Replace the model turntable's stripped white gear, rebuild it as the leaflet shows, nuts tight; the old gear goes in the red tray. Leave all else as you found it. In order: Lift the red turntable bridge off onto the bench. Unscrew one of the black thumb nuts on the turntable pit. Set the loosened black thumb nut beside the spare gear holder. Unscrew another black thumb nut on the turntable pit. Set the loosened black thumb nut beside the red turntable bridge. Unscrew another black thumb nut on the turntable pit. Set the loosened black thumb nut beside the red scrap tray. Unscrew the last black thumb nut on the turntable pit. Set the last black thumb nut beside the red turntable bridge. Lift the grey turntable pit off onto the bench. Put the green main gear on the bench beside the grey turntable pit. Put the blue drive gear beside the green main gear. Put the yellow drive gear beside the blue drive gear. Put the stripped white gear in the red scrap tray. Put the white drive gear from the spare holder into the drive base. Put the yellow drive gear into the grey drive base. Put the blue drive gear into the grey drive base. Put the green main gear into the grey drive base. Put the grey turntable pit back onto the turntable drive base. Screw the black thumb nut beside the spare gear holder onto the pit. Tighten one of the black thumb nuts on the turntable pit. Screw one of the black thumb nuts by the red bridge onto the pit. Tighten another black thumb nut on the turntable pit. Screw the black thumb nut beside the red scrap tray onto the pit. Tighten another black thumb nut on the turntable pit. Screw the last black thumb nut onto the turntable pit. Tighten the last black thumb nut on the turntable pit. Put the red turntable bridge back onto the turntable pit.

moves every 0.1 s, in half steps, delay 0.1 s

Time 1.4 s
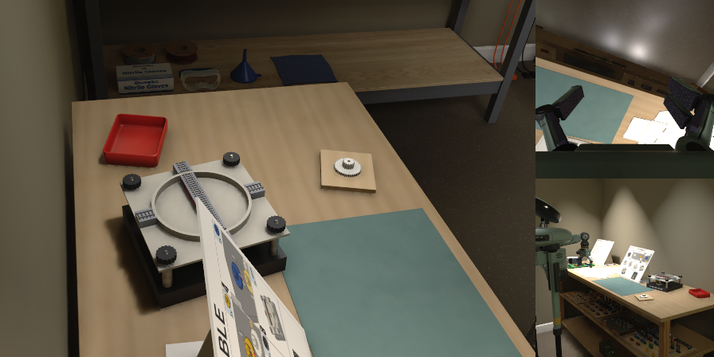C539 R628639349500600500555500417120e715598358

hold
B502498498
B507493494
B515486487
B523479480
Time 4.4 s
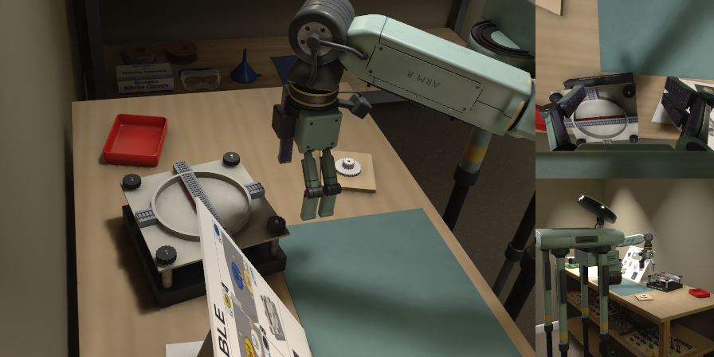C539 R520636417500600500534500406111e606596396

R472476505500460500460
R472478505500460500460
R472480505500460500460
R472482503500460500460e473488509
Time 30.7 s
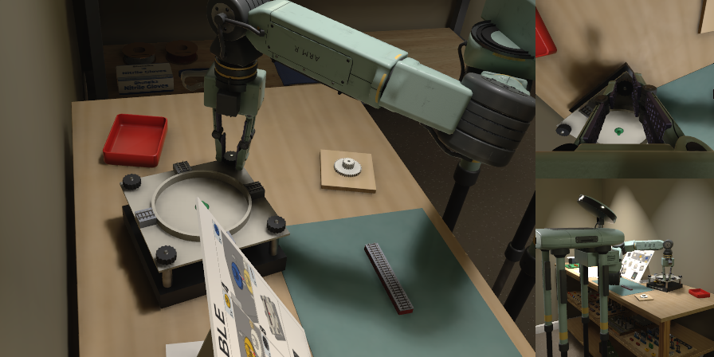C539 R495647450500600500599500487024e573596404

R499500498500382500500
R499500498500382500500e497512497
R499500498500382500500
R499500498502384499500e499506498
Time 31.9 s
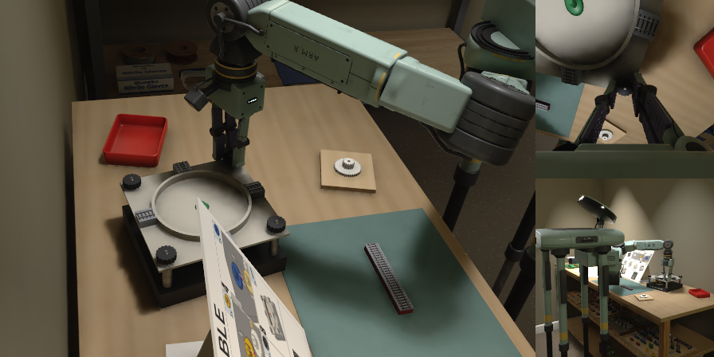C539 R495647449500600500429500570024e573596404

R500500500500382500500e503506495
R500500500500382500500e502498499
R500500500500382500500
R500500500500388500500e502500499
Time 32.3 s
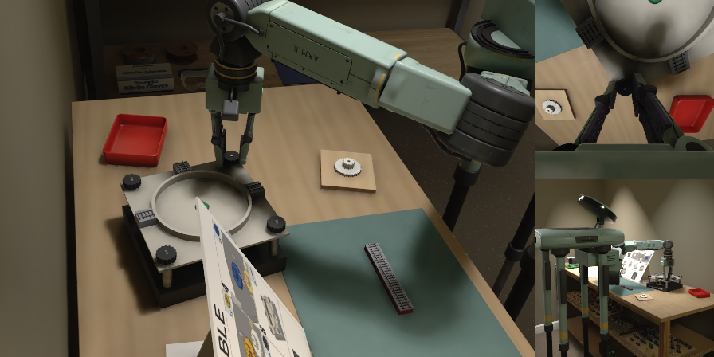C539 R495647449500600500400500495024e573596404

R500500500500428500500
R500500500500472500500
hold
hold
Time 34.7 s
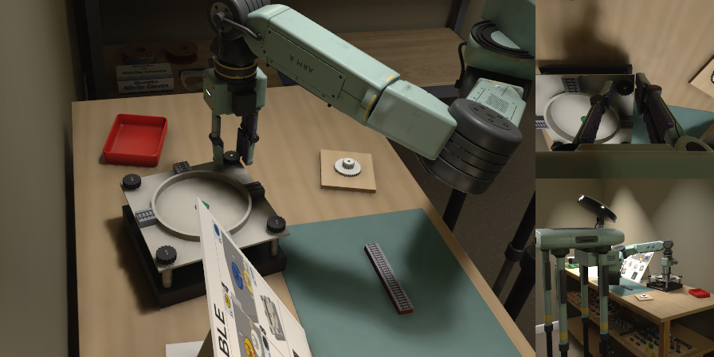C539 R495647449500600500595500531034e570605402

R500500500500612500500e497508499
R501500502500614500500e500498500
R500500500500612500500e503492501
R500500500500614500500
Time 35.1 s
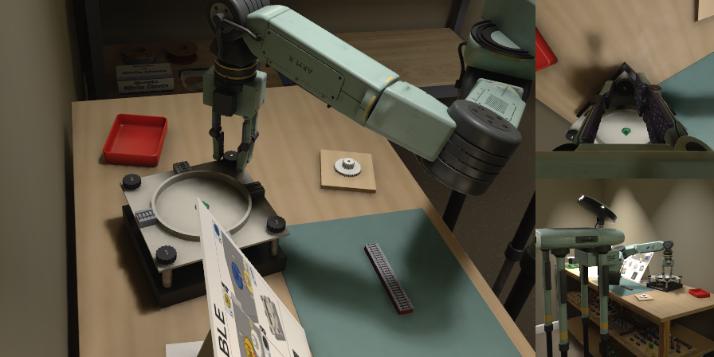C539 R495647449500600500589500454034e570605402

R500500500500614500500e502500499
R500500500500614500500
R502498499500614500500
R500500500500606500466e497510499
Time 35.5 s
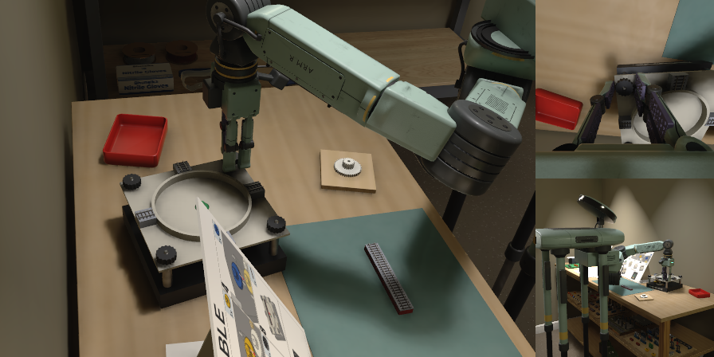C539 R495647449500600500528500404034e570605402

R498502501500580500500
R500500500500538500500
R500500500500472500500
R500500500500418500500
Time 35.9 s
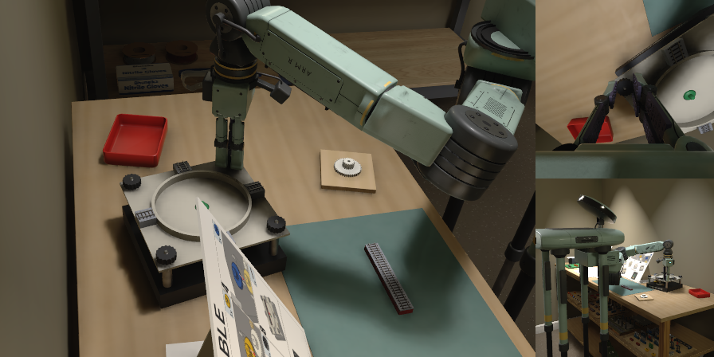C539 R495647450500600500485500401025e569607402

R500500500500388500500e513460506
R500500500500380500500
R500500500500382500500
R500500500500382500500
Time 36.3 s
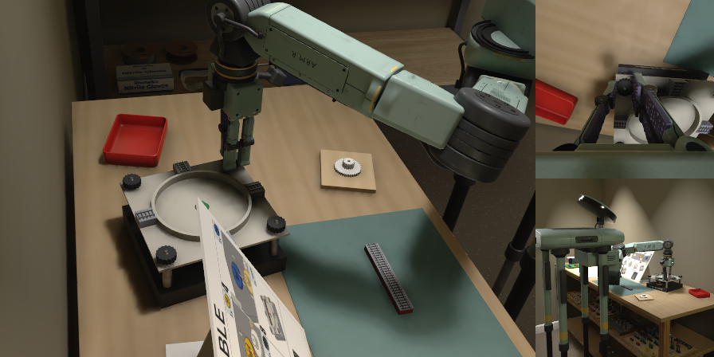C539 R495647450500600500557500418024e571601403

R500500500500380500500
R500500500500382500500e503494501
R500500500500382500500e499504498
R500500500500382500500e497512497
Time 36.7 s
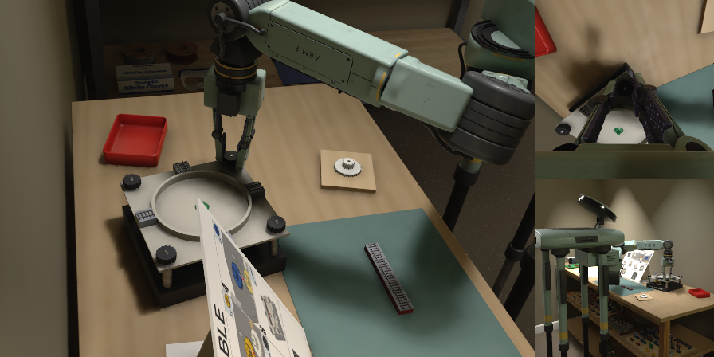C539 R495647449500600500599500488024e573595404

R500500500500384500500
R500500500502384499500e499504498
R500500500500382500500
R500500500500380500500e499504498
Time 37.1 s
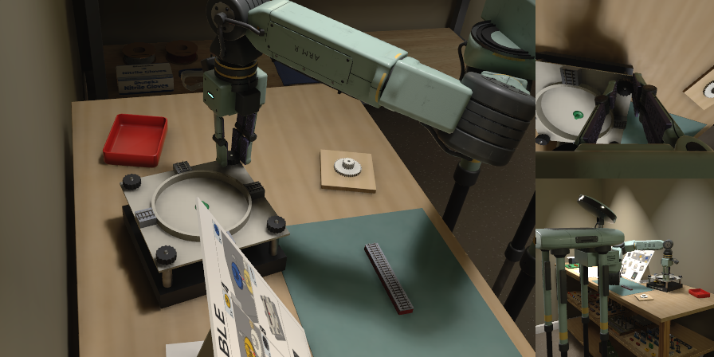C539 R495647449500600500577500564024e573596404

R500500500500382500500e502502499
R500500500500384500500e502500499
R500500500500384500500e502500499
R500500500500382500500e503502497
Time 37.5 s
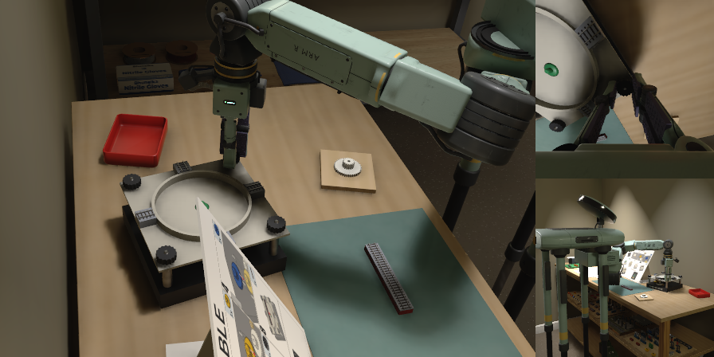C539 R495647449500600500504500600024e573596404

R500500500500380500500e499508496
R500500500500382500500
R500502500500384500500e500502500
R500500500500382500500e503496501
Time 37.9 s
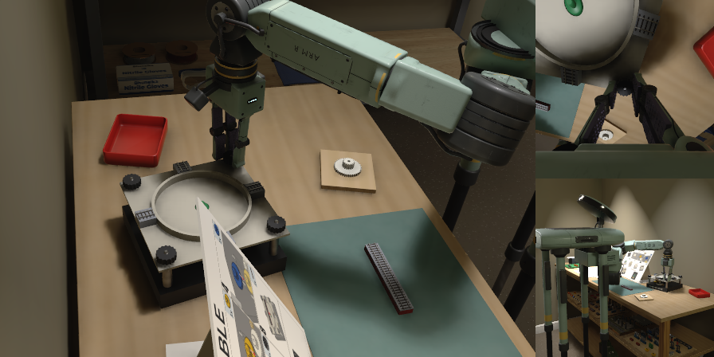C539 R495647449500600500429500570024e573596404

R500500500500384500500e499506498
R500500500500382500500e502498499
R500500500500384500500
R500500500500388500500e502498499
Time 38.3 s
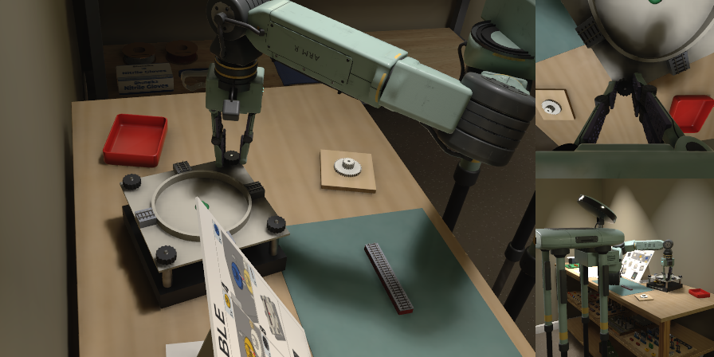C539 R495647449500600500400500495024e573596404

R500498500500428500500
R500496500500470500500e497512497
R500494500
hold
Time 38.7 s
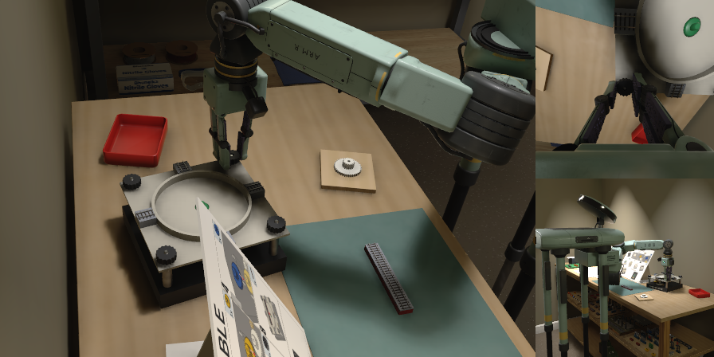C539 R495647450500600500411500454024e573595404

hold
hold
R500486500
R502470499500502500500
R509464503500518500500
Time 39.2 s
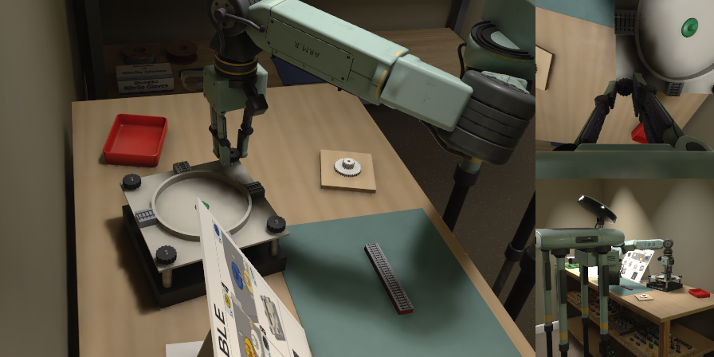C539 R495645449500600500411500454024e573595404

R517472507500538500500
R525484513500560500500
R532492515500574500500
R537498517500582500500
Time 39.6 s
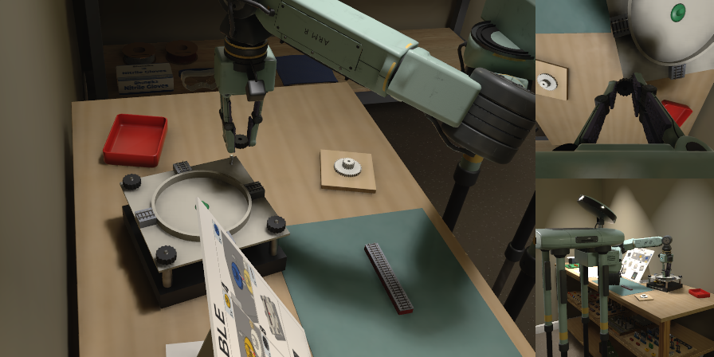C539 R499640451499600500401499484024e574595404

R537502517499584498500e503534484
R535508516499584498500e499540484
R530512513499584498500e507518489
R529516512500584500500e515504493
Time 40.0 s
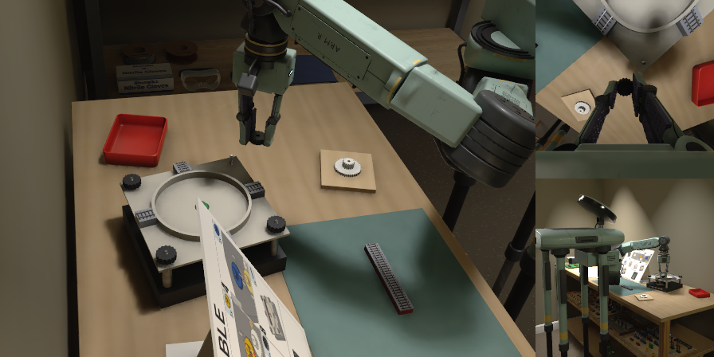C539 R507640455499600500409500541024e576601401

R529518512500584500500e513516489
R525522513502582499500e514510491
R523526512499582498500e511504494
R525530511499584498500e508518491
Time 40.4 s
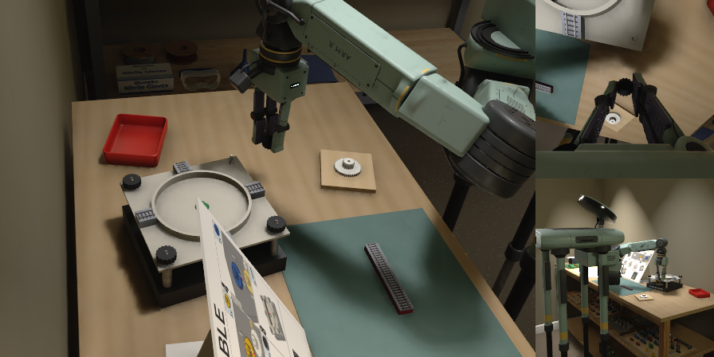C539 R512645457500600500447500585024e578603399

R525530511500584500500e512512492
R522532510502584499500e512514492
R522532510500582500500
R520536510500580500500e510518491
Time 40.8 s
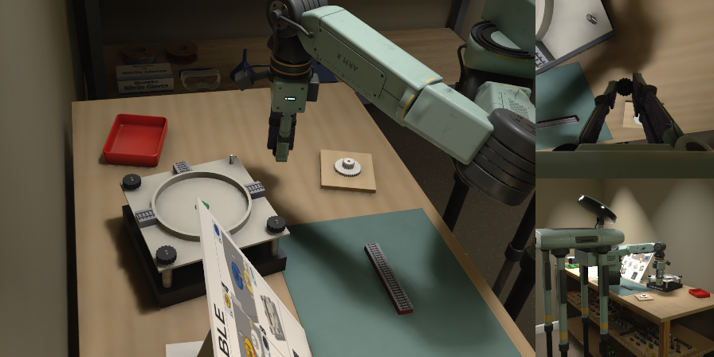C539 R517651459500600500504500600024e581605398

R520540510500582500500e508514493
R518544509500580500500e504526492
R515552508500578500500
R509552503500564500500
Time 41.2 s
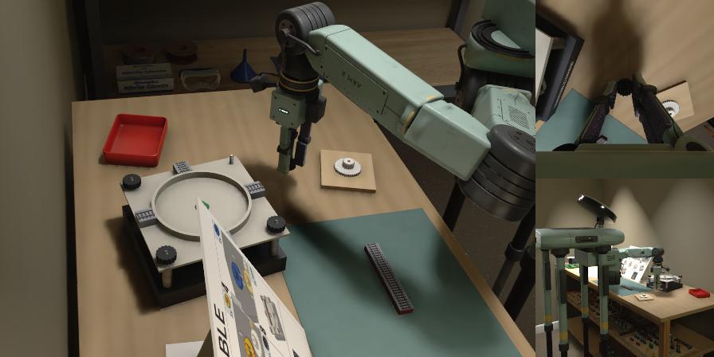C539 R521660461500600500558500582024e582610396

R505546503500546500500
R502534499500522500500
R500520500
R500510500500500500500
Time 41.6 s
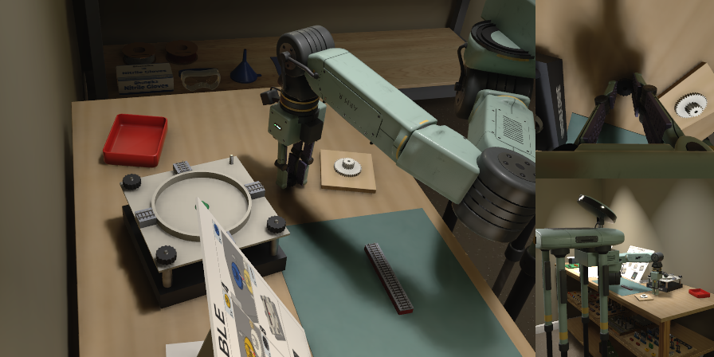C539 R522668462500600500578500563024e581618395

hold
hold
R500502500500500500514
hold
hold
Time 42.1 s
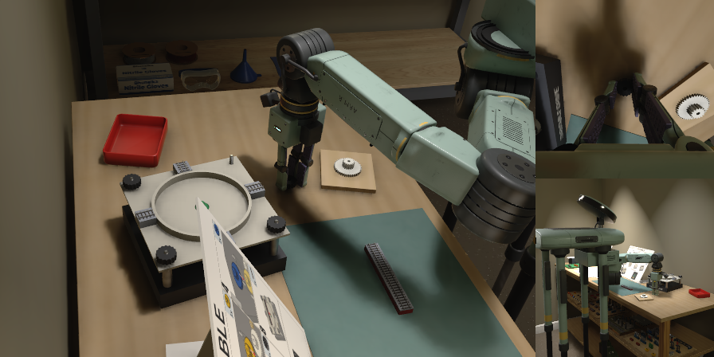C539 R522669462500600500578500563025e581618395

hold
hold
hold
R499482498500502500500
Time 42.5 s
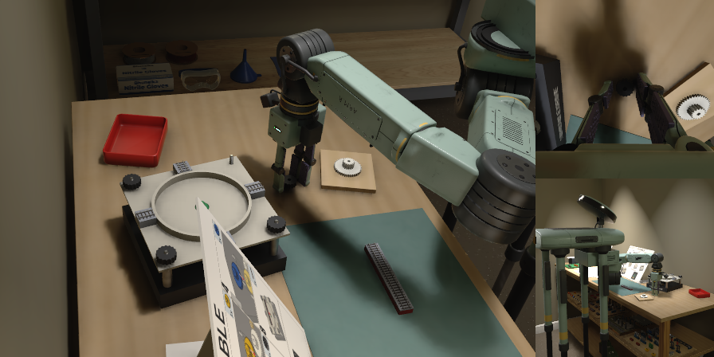C539 R522669462500600500578500563038e581618395

R496454495500504500500
R489426485500512500500e506452506
R480414471500526500500e513438508
R468414454500538500500e518432511
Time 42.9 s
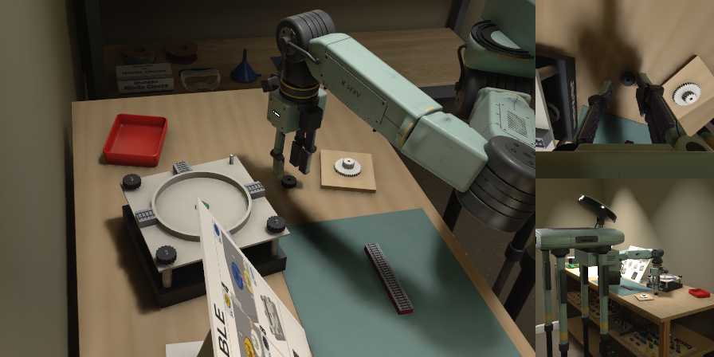C539 R520658459500600500581500558038e582614395

R460420443500546500500e514444512
R453432433499552498500e501472508
R448446424499554498500e496480508
R441462416500554500500e494480508
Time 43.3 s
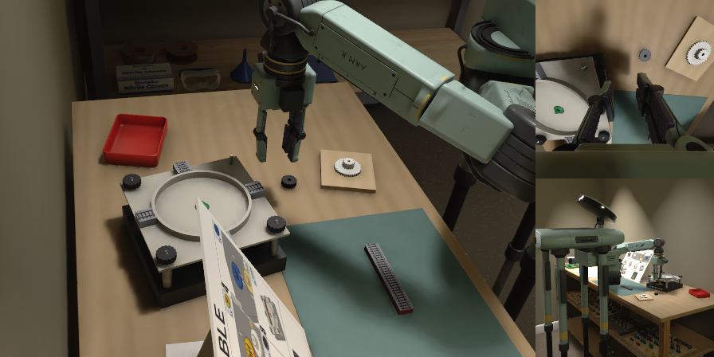C539 R512643447500600500596500528038e584603397

R440474412498552501500e487492506
R440486412498550501500e478506505
R440492412498550501500e480492511
R437492409499550503500e475490513
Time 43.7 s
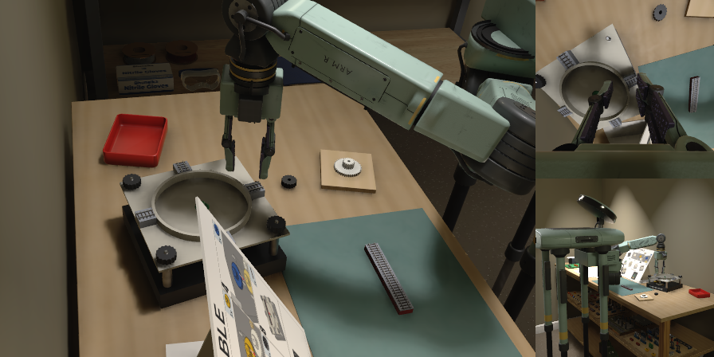C539 R500638430501600501600499492038e581601399

R437492409499550503500e466498513
R437494411498550501500e455506517
R439496410498550501500e450510521
R440494412498548501500
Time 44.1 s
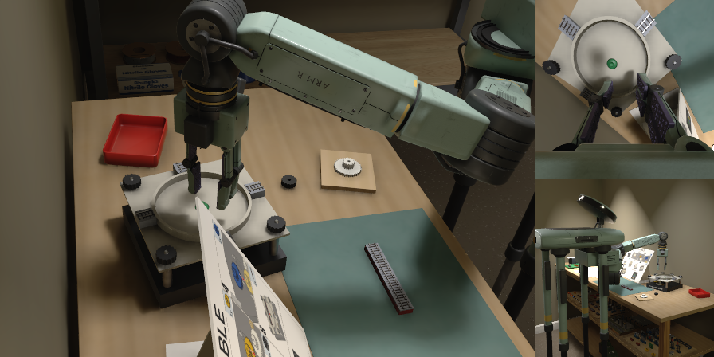C539 R487636411501600501591500458038e574601402

R437494411497548503500
R447502429497546503500
R468514454496544501500
R484520478496534501500
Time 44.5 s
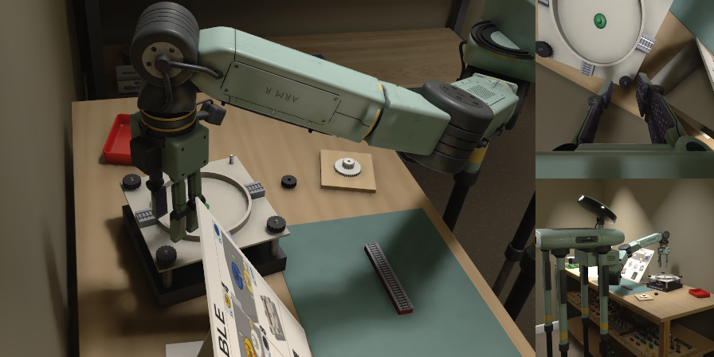C539 R476635395500600501572501430038e562602408

R493514492498518501500
hold
R500502500498500501500
R500502500
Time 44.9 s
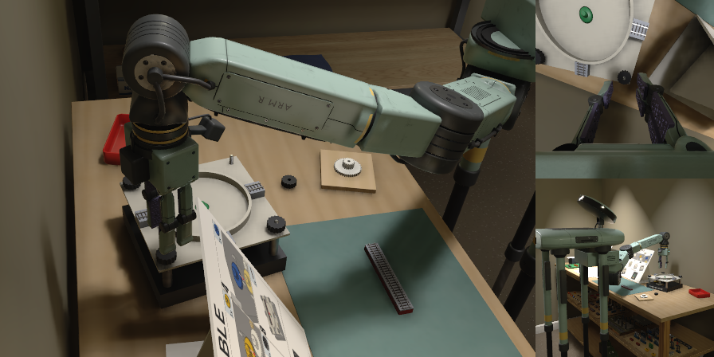C539 R475637393500600501563500422038e560603409

hold
hold
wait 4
R501520502
R499540503
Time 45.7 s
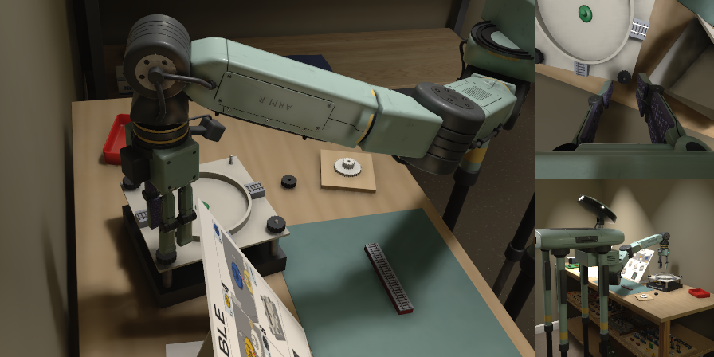C539 R475637393500600500563500422038e560603409

R500546500
R500534500
R500524500
R500520500
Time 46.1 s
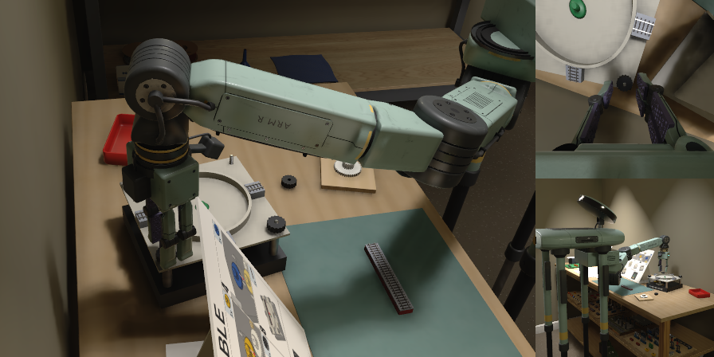C539 R475645394500600500563500422038e562607406

R500514500
R500504500
hold
R500500500500500500462
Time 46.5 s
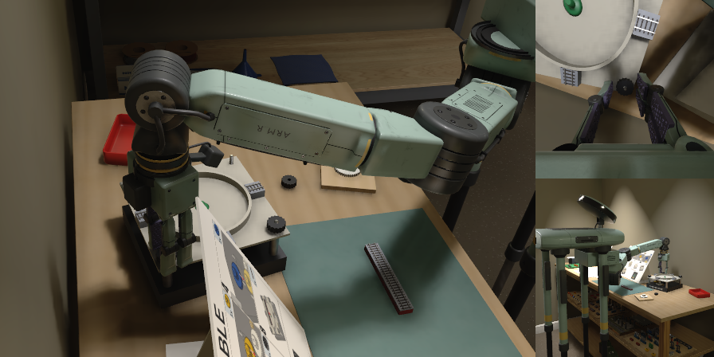C539 R475648394500600500563500422038e562608406

R500500500
hold
hold
hold
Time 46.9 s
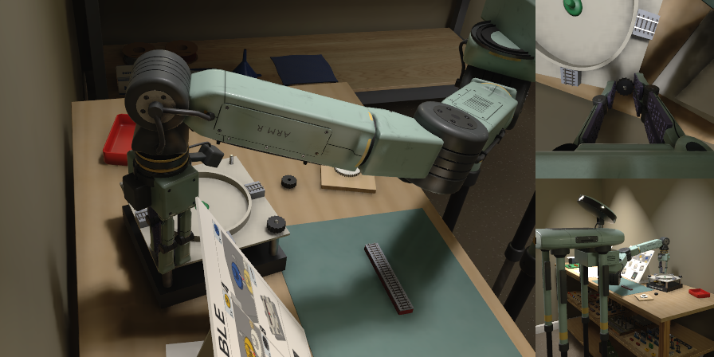C539 R475648394500600500563500422025e562608406

hold
hold
hold
R500500500500492500500
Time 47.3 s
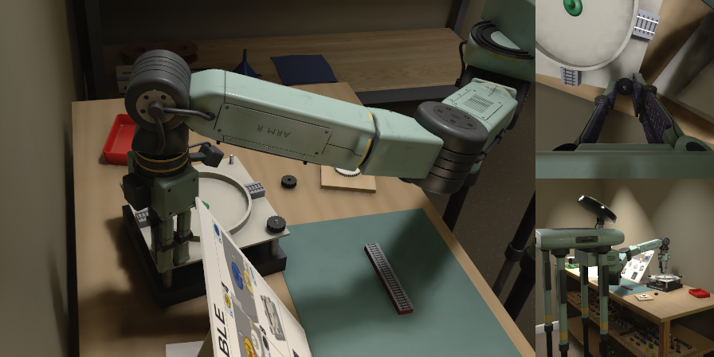C539 R475648394500600500563500422024e562608406

R500500500500456500500
R500500500500414500500
R500500500500390500500
R500500500500386500500
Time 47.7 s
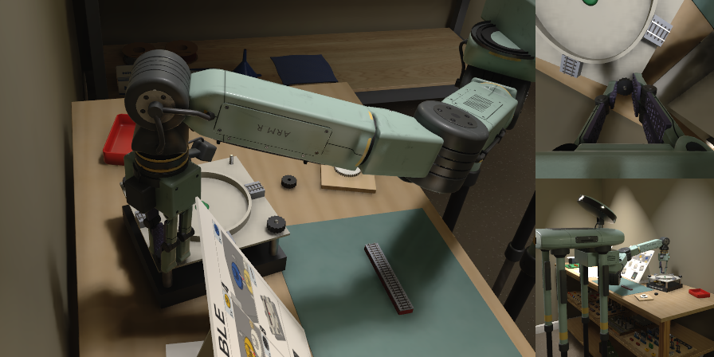C539 R475648394500600500583500444024e562608406

R500500500500386500500
R500500500500386500500
R500500500500386500500
R500500500500384500500
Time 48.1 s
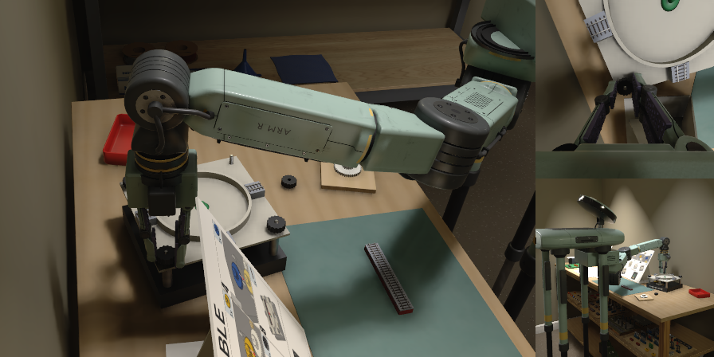C539 R475647394500600500598500520024e562607406

R500500500500388500500
R500500500500386500500
R500500500500386500500
R500500500500388500500
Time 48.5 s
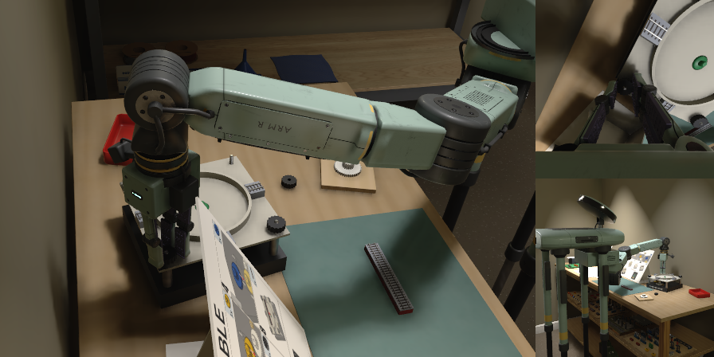C539 R475647394500600500552500585024e562605406

R500500500500386500500
R502500499500386500500
R500500500500386500500
R500500500500388500500
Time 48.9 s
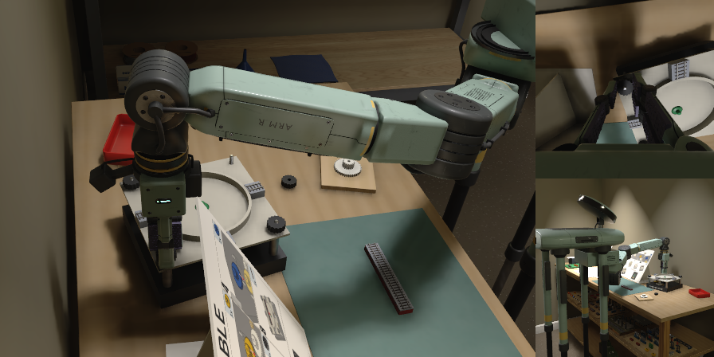C539 R475647394500600500475500597024e563604407

R500500500500388500500
R500500500500392500500
R500500500500430500500
R500500500500470500500
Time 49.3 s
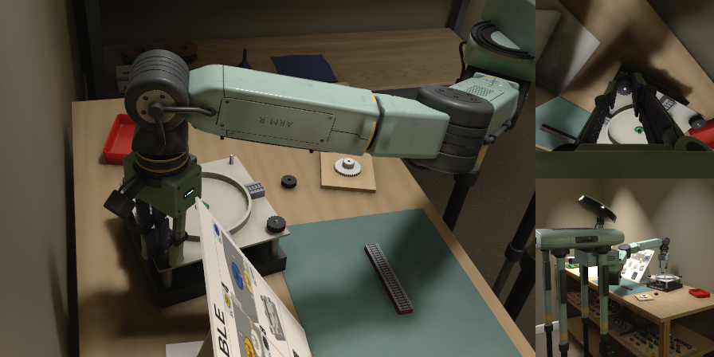C539 R475647394500600500415500552024e563602407

hold
hold
R500500500500510500510
R500500500500526500509
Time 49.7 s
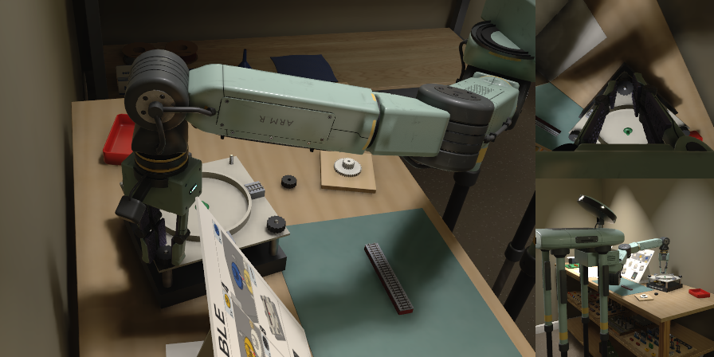C539 R475647394500600500408500540024e563602407

R500502500500558500500
R500502500500588500500
R500500500500606500500
R500500500501608502500
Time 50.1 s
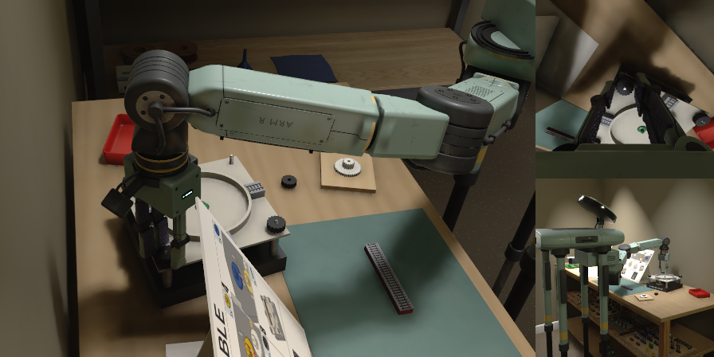C539 R475648394500600500429500571033e563603407

R500500500501606502500
R499500498500608500500
R500500500500610500500
R500500500500608500500
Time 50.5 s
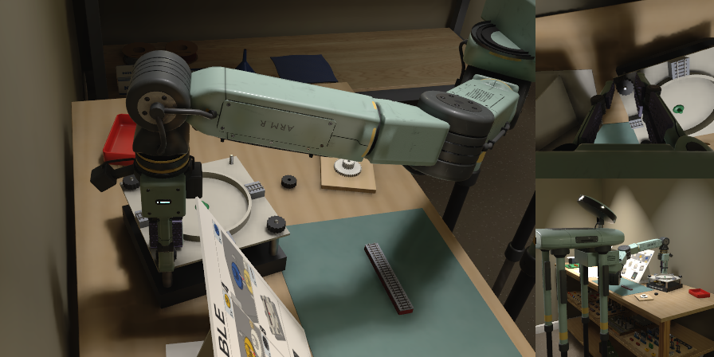C539 R475647393500600500498500600033e563604406

R500500500500608500500
R498500501500606500500
R498500501500610500500
R500500500500610500500
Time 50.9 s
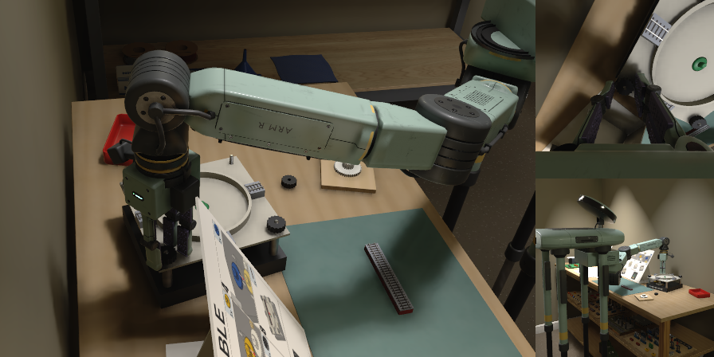C539 R475647394500600500567500574033e562606406

R500500500500610500500
R501500502500608500500
R501500502500610500500
R500500500500608500500
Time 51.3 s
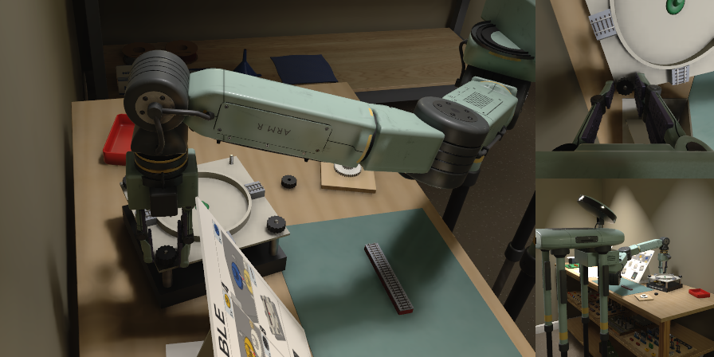C539 R475647394500600500600500507033e562607406

R500500500500608500500
R500500500500602500467
R500500500500576500500
R500500500500538500500
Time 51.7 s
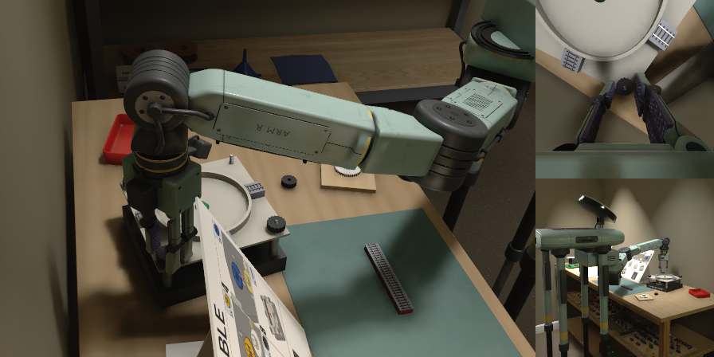C539 R475647394500600500578500437033e562608406

R500500500500474500500
R500500500500420500500
R500500500500392500500
R500500500500388500500
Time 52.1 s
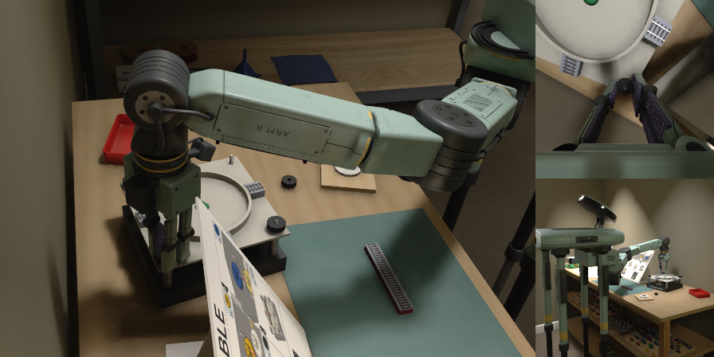C539 R475647394500600500583500444024e562608406

R500500500500386500500
R500500500500384500500
R500500500500386500500
R500500500500386500500
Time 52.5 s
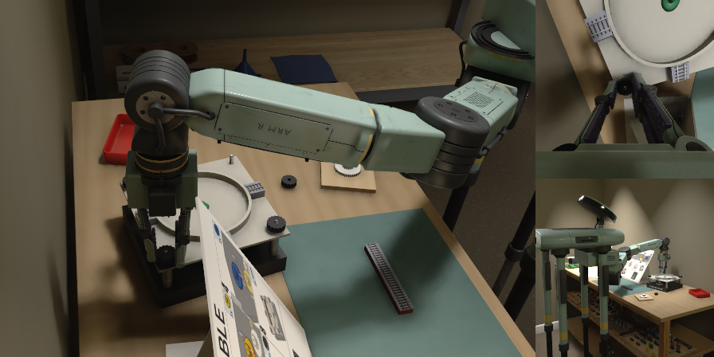C539 R475647394500600500598500521024e562607406

R500500500500386500500
R500500500500388500500
R500500500500388500500
R500500500500388500500
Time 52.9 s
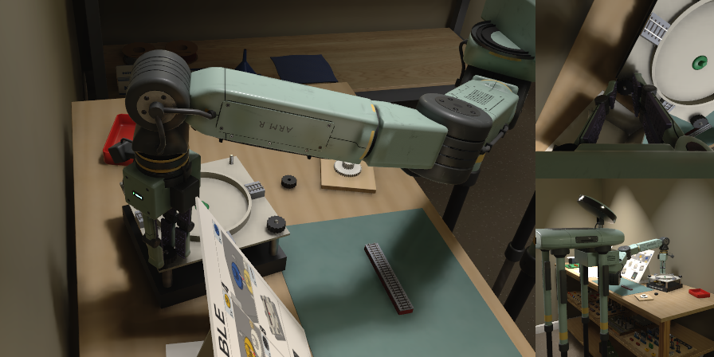C539 R475647394500600500553500585024e563605406

R500500500500384500500e500500500
R500500500500384500500
R500500500502388499500
R500500500502386499500
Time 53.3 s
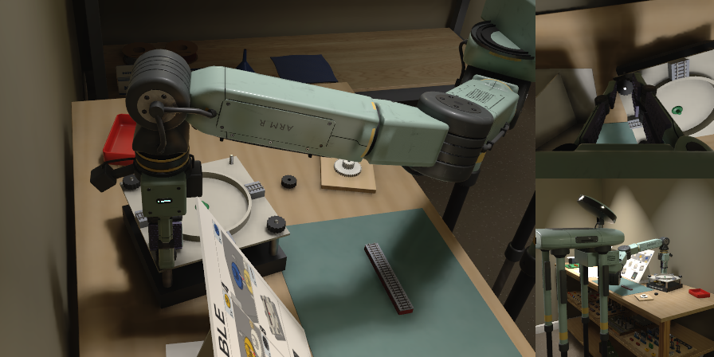C539 R475647394500600500476500597024e563604406

R500502500500386500500
R500502500500392500500
R500502500500432500500
R500502500500472500500
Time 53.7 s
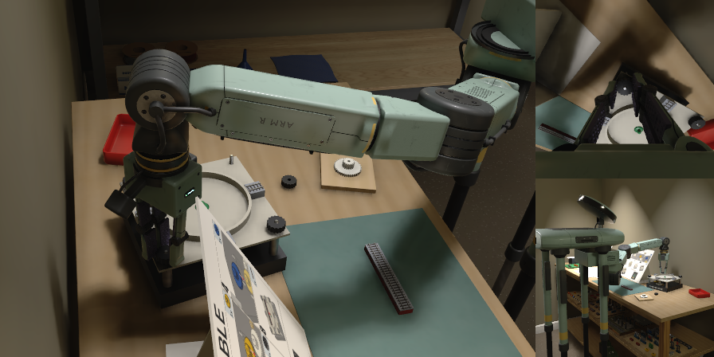C539 R475647394500600500414500551024e563603407

hold
hold
R500502500500510500510
R500502500500526500509
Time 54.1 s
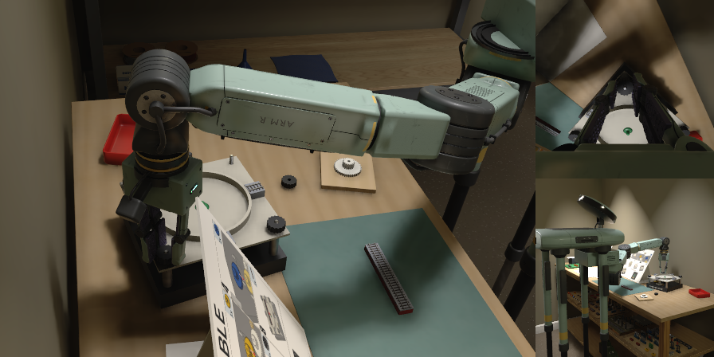C539 R475647394500600500408500540024e563602407

R500500500500558500500
R500498500500588500500
R500498500500604500500
R499500498500608500500
